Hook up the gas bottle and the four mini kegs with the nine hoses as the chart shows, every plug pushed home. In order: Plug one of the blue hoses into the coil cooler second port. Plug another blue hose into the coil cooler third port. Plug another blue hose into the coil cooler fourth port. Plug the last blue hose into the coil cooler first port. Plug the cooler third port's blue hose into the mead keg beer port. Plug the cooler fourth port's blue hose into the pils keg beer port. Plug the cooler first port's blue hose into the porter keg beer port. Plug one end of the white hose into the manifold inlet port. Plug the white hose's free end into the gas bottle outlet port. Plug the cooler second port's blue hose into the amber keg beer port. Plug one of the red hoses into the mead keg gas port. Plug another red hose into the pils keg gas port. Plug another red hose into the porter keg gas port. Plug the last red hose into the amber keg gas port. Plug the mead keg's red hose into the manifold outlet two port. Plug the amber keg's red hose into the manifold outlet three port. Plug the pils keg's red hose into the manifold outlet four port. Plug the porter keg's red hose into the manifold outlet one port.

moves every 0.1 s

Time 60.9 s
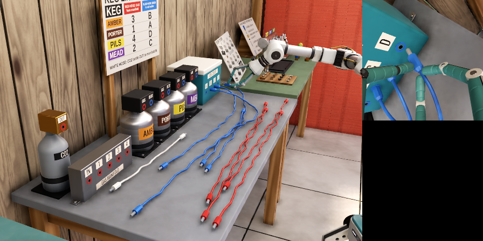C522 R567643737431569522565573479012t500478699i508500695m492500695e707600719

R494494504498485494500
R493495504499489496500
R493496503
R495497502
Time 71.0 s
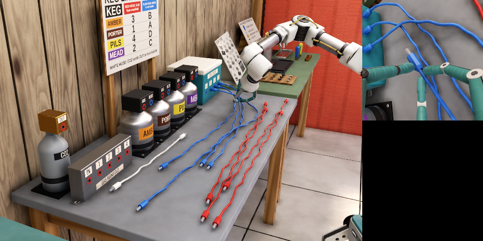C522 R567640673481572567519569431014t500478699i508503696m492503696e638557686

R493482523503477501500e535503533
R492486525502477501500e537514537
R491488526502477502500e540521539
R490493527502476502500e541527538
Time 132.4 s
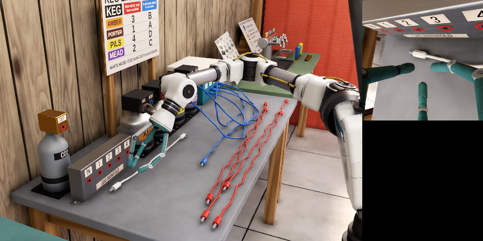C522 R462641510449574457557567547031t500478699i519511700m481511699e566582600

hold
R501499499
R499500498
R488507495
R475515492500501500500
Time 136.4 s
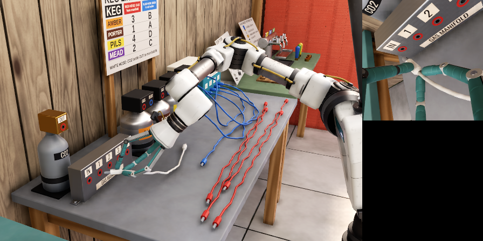C522 R457635490428569496569572504013t500477700i507501695m492500695e545562571

R495497464500525504500
R492505467501525504500
R489513472501524504500
R489517480501522503500e480511442
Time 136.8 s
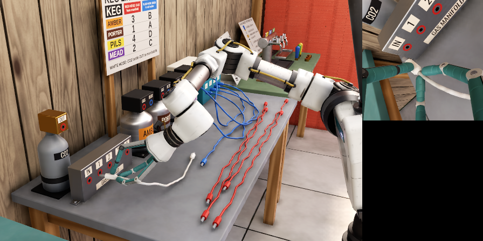C522 R454636481427567517565575485013t500477700i507501695m492500695e535562549

R489519488501519503500
R491516494501514502500
R493514498501510501500
R495509499
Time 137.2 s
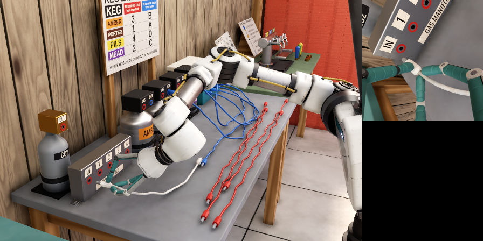C522 R451642479430565531559576474013t500477700i507501695m492500695e531566536

hold
R500500499500501501500
hold
hold
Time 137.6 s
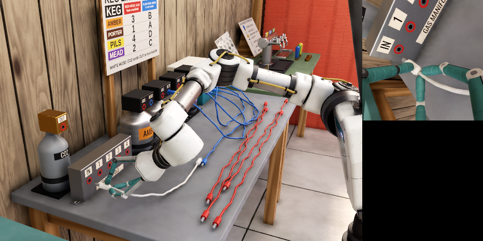C522 R450643479431564532558577473013t500477700i507501695m492500695e531567535

hold
R497498501499503498500
R493497502499507497500
R490496503498509496500
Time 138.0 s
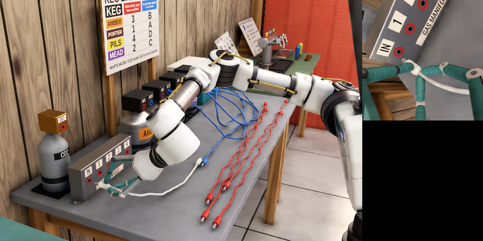C522 R449643480433566535559575470013t500477700i507501695m492500695e530567534

R490496502498510496500
R490496503
R491497503
R494498502
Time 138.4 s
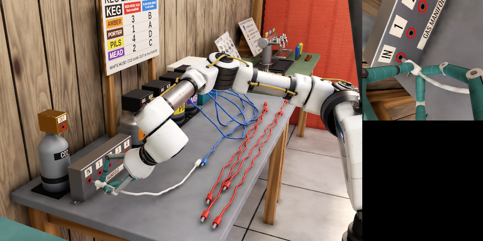C522 R445642481438569538558573464013t500477700i507501695m492500695e530569531

R497498501500501500500
hold
hold
R501499499
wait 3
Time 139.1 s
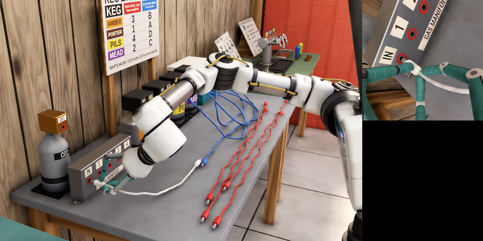C522 R445642482438569539558573464013t500477700i507501695m492500695e530569530

R499498500
R497498501
R495498502
R494498503
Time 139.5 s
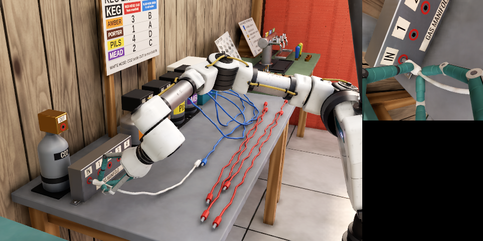C522 R444642482438569539558573464013t500477700i507501695m492500695e530569530

R493498503501499502500
R492498504503497506500
R491499504505495509500
R489499506506494511500
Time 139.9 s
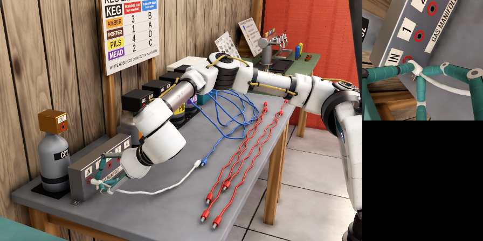C522 R441641483433563538555577468012t500478699i508502695m492501695e530569531

R486498507507494512500i486495495m516494494
R484498509507494512500
R483497509506496511500m518492492
R482497511i483492494m518490492
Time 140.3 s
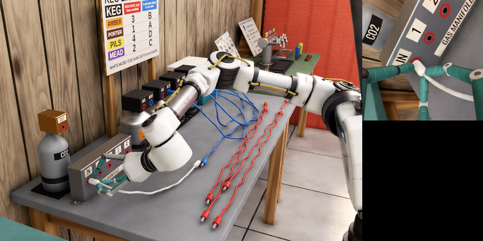C522 R438640484424553538548585477015t500478699i509506695m494506695e530568531

R483497511m518488492
R486496509501500503500m518488492
R490498507i482489494
R498501504
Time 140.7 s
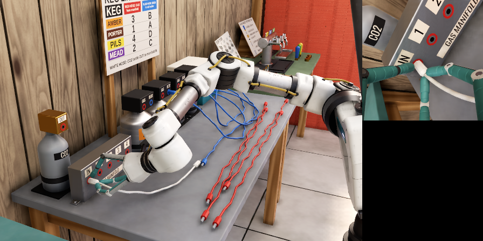C522 R438640484423552537547586478016t500478699i510507694m494507695e530568531

R504503501
R508503499
R508502499i481492494m520490492
Ri481493493m520492491
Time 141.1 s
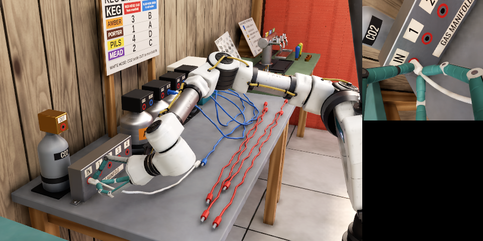C522 R440642484422550538545586478012t500478699i508501695m493500695e530569531

Rm521493491
hold
hold
R502498499i513513506m487514505
R502498498i515516506m484516505
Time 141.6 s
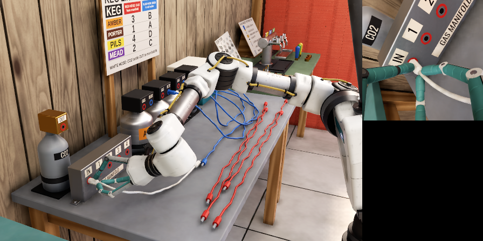C522 R440642484422550538545586478013t500478699i508502696m492502696e530568531

R504498497i517515506m483516505
R505497497i504503501m496502501
R509492497i497497499m503497499
R515486498500501500500i495495498m505495499e503489501
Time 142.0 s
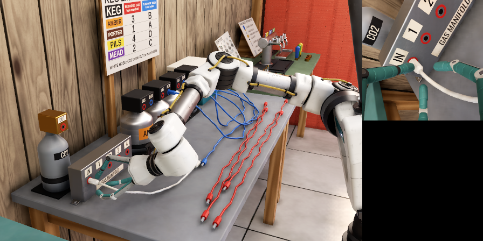C522 R441641484422550538545587478035t500478699i521514700m479513700e530568531

R522480503499505499500
R527477509499511497500i499499500
R528477518498517496500
R528480525497521495500
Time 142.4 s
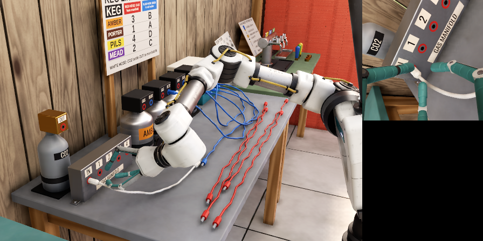C522 R449635487427552545545585472030t500478699i519511700m482511700e532563532

R526484532496524495500
R524487536496525495500
R522491538496525495500e502497508
R520493540496525495500e504491507
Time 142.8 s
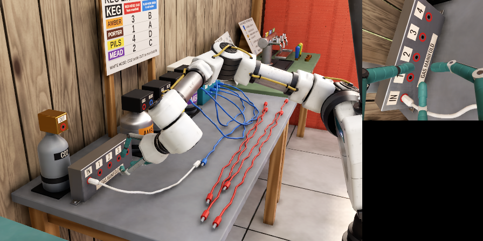C522 R458631499445559559540581457030t500478699i519511700m482511700e532561535

R519495541496525496500e506485505
R518496542495525496500e508480504
R517499543495525497500e508483507
R516501544494525497500
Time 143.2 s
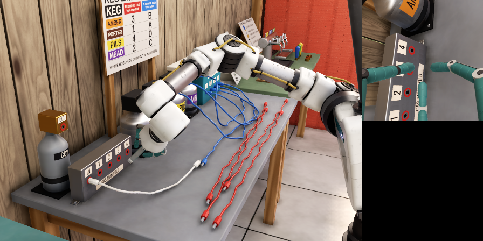C522 R466630514465564568529577443030t500478699i519511700m482511700e535555537

R515504545494525498500e503500517
R514507545494524498500e503502519
R513509544494524498500e502505519
R512510543494524499500e500511521
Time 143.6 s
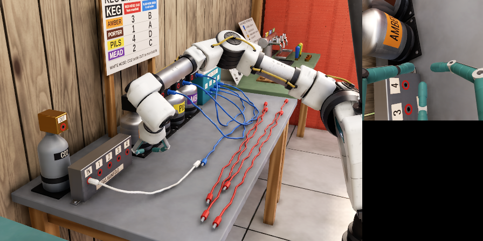C522 R472633529487570570513572432030t500478699i519511700m482511700e537554543

R510514538494522499500e500514521
R508516534495519500500e498517519
R506516525497514500500
R505514518498509500500
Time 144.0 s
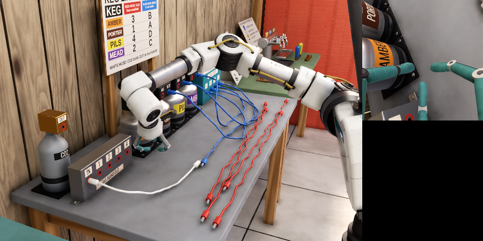C522 R475638541503574567497567426030t500478699i519511700m482511700e537558550

R502511510
hold
hold
hold
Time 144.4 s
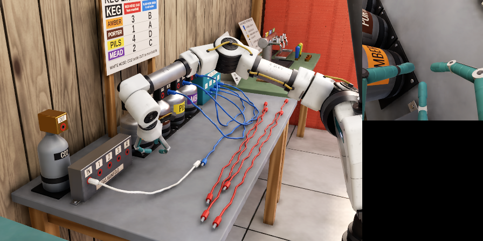C522 R476641544505575566494567426030t500478699i519511700m482511700e537560552

R505492496501501500500
R510485492501502500500
R520482483500503500500
R529483475500504501500e504485494
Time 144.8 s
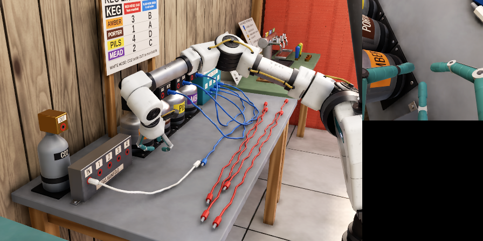C522 R480638541507574566493567426030t500478699i519511700m482511700e537558551

R538489469500505500500e504482489
R543494465500506500500e504479484
R546500464500506500500e503481482
R545505466500506500500
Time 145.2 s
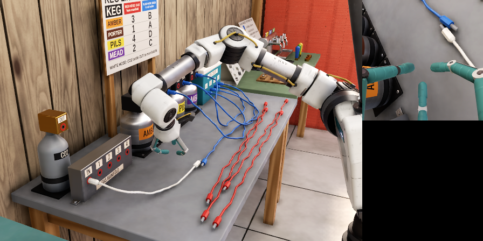C522 R494636529510574566488567427030t500478699i519511700m482511700e539551547

R541507471500506500500
R536509475500505499500e498497488
R527511483500504499500e499496489
R520511489e500495491
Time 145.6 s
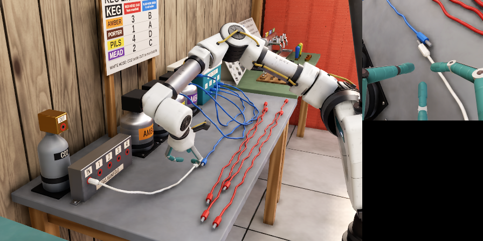C522 R505640522514574566484567428030t500478699i519511700m482511700e539549543

R512507495500502500500
hold
hold
hold
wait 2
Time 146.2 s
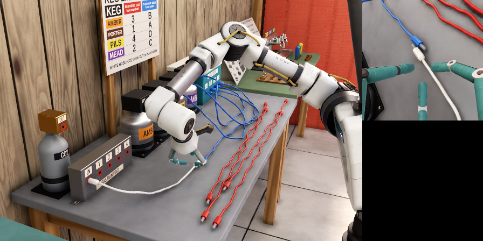C522 R507641521515574565484567428030t500478699i519511700m482511700e539548542

R504508512
R507516524
R508523530
R507524528500499500500
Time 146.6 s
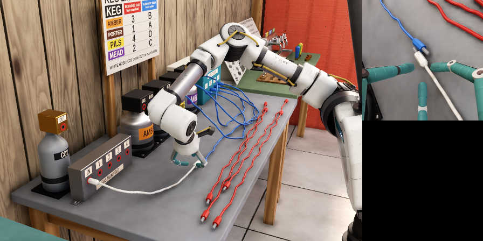C522 R509647529515574565484567428030t500478699i519511700m482511700e540549547

R505522518
R503519510
R502514504500500500500
R501509501
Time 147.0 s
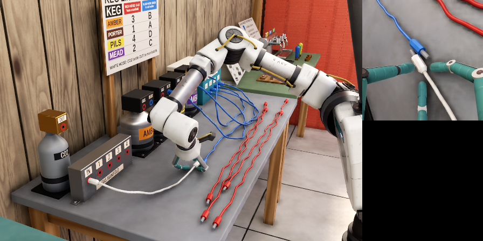C522 R509653532514574565484567427028t500478699i518509699m482509699e539552550

R501505500
Rm499503501
Ri501504501
Ri502506501m498506501
Ri502507502m498507502
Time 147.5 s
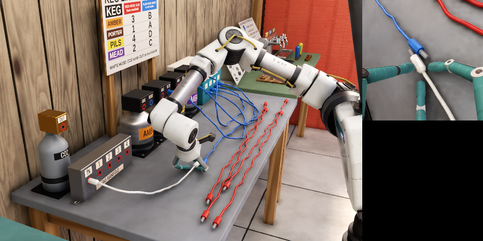C522 R509653532514574565484567427026t500478699i517507698m482507698e539553550

Rm498508502
Ri476490491m524490491
Rm525490491
Ri481491492
hold
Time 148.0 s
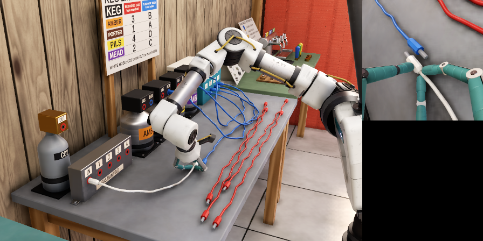C522 R509654533514574565484567427013t500477700i508501695m493501695e539553550

hold
hold
hold
hold
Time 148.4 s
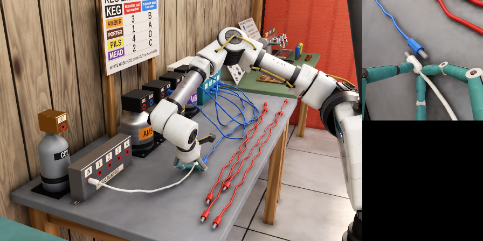C522 R509654533514574565484567427013t500477700i508500695m493501695e539553550

hold
hold
R498490497
R495481494500499500500
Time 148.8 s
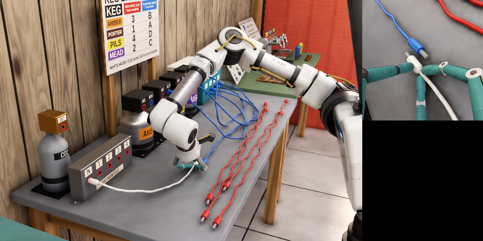C522 R509653532514574565484567427013t500477700i508500695m493501695e539553550

R488470489501493500500
R481464484501487500500
R473462478502481500500
R468462474502478500500
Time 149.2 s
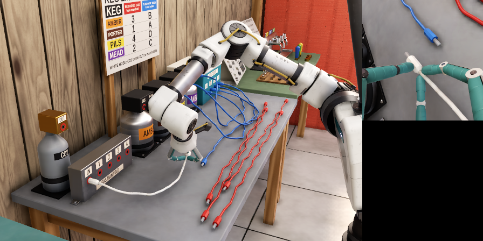C522 R502642527505574567495568426013t500477700i508500695m493501695e541547546

R465463472503476500500
R462464471503476501500
R461467470503475501500e504485476
R460468470503475501500e505485477
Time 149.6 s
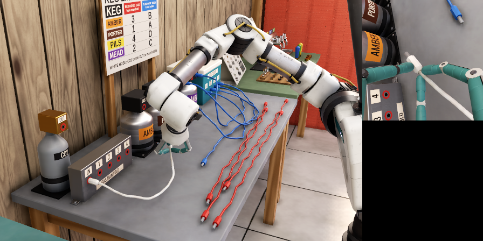C522 R488631518486572568515570430013t500477700i508500695m493501695e542542538

R460470470503475501500e504488479
R459470471503475501500
R459471471502475502500
R458472472502475502500
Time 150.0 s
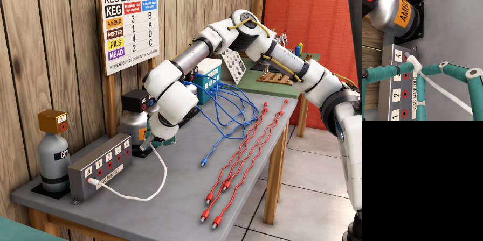C522 R472621509466570563533572439013t500477700i508500695m493500695e543538532

R458472472502475502500
R457474472502476502500
R456475473502476502500
R455475474502475503500
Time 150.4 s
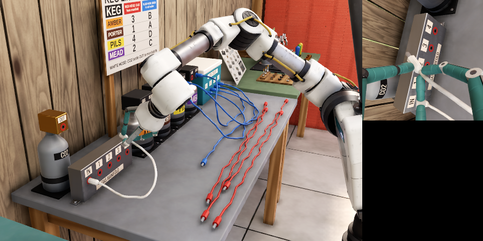C522 R457613499449568553547574451012t500477700i508500695m493500695e544536530

R455476475502475503500
R456478476502476503500
R458481479501478503500
R462484483501481502500
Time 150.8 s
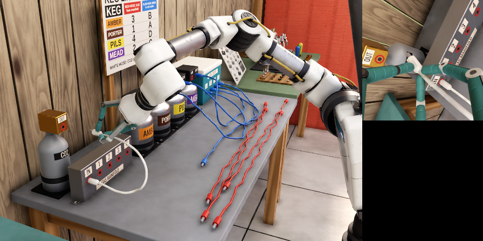C522 R441606491435565539556576467012t500478700i508500695m493500695e543538530

R469489489500486502500
R475493493500491502500
R484497496500495501500
hold
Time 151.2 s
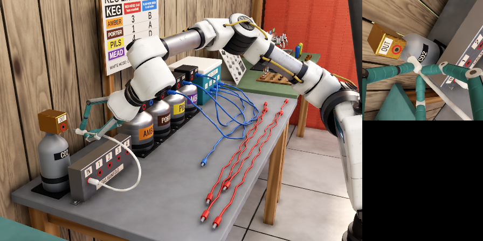C522 R433604488431565532559576473012t500478700i508500695m493500695e542540531

hold
hold
hold
R495497503501496502500
R489495506502492504500
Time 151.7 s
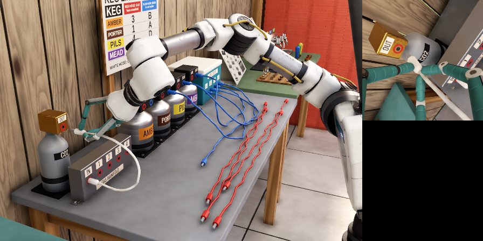C522 R432604488430564531559577474012t500478700i508500695m493500695e542541531

R487495507
R489497506
R493498502500498501500
hold
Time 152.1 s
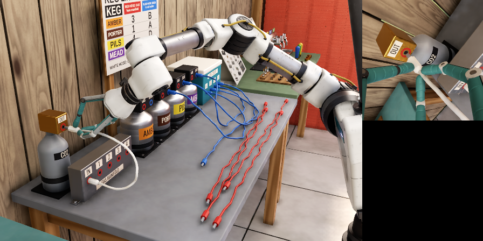C522 R428603491426562528558579478012t500478700i508500695m493500695e542541534

hold
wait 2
R501499499
R500499500
R498499501
